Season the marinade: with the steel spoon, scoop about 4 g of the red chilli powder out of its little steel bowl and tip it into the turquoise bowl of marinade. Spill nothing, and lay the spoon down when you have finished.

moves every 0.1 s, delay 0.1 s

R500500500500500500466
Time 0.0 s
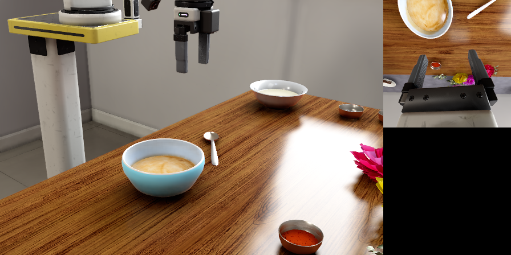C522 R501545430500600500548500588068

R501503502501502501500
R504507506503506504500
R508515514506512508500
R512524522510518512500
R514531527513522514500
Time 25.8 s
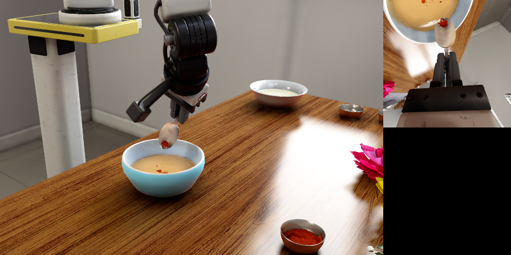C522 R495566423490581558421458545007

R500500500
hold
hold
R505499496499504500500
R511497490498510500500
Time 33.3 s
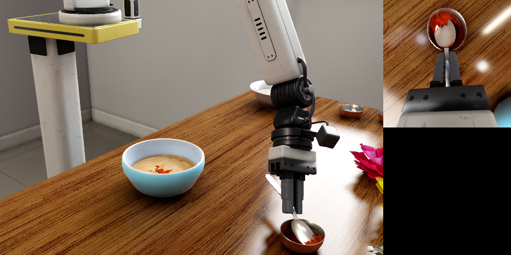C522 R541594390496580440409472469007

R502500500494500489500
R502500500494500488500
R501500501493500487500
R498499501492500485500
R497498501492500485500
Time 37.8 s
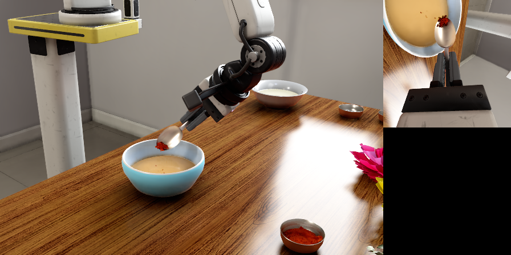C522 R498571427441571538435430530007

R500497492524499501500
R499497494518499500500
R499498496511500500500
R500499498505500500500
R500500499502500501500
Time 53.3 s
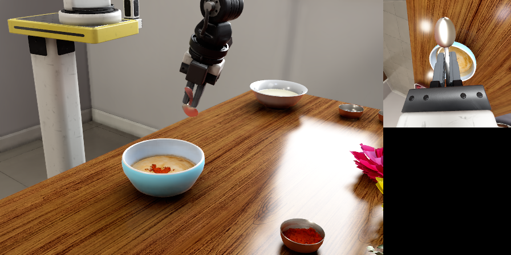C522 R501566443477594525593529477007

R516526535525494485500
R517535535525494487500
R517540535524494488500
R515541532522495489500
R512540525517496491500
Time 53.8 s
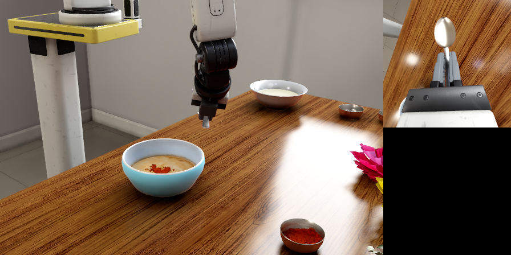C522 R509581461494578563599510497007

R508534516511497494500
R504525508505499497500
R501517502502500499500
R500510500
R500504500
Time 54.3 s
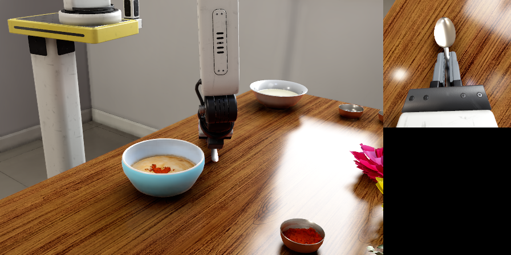C522 R513597469498565576600500502007

hold
R500500500
hold
hold
R500500500500500500524
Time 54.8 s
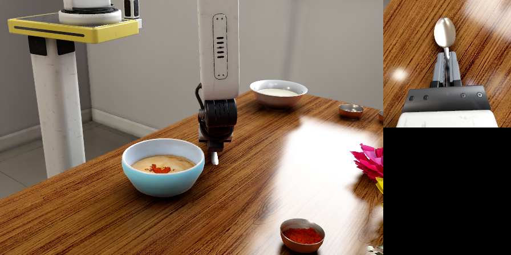C522 R513598469498565576600500502007

hold
hold
hold
hold
hold
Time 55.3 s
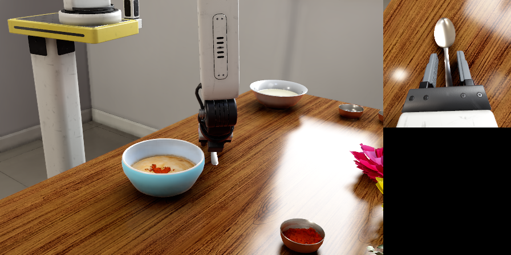C522 R513598469498565576600500502031

R500496500500500500537
R500491500
R500483500
R499475500
R500468500
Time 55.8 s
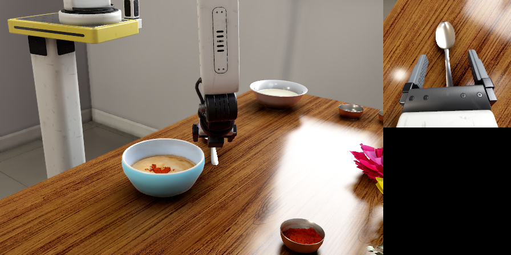C522 R513594469498565576600500502068

R500463500
R500462500
R500463500
R500472500
R500482501
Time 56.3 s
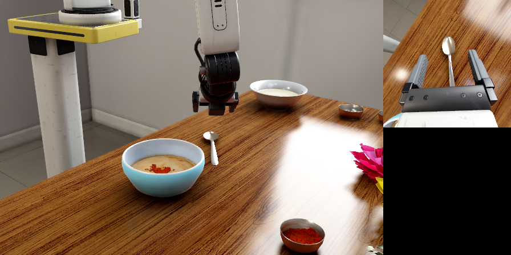C522 R513576468498566575600500502068

R500492500
hold
R500500500
hold
hold
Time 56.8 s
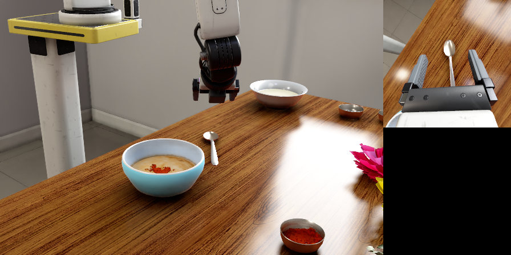C522 R513571469498565576600500502068

hold
hold
hold
hold
hold
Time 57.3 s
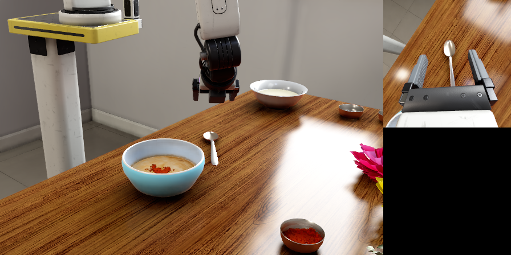C522 R513571469498565576600500502068

hold
hold
hold
hold
hold
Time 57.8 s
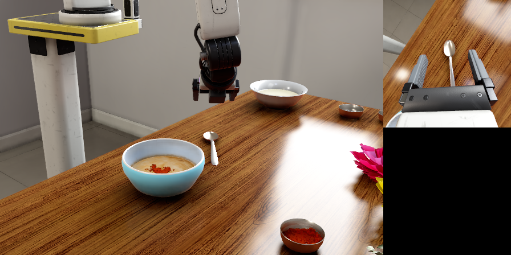C522 R513571469498565576600500502068

hold
hold
hold
hold
hold
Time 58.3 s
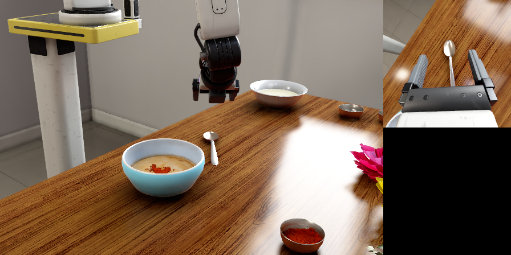C522 R513571469498565576600500502068

done
